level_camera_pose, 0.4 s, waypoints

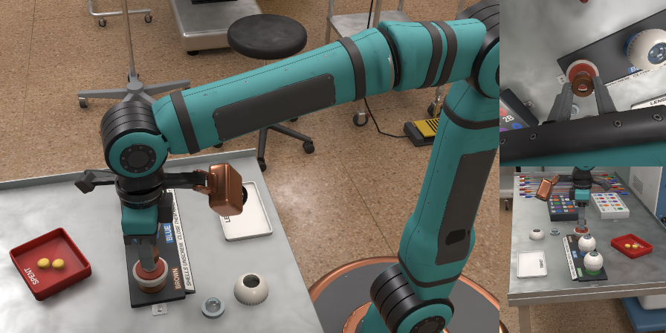R -153 709 654, 0 100 0, -4 0 100, 31. Camera 1655, 1 63 78, 100 -1 0
R462677413500600500496500600031

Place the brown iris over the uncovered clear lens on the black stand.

R462682413500600500496500600028
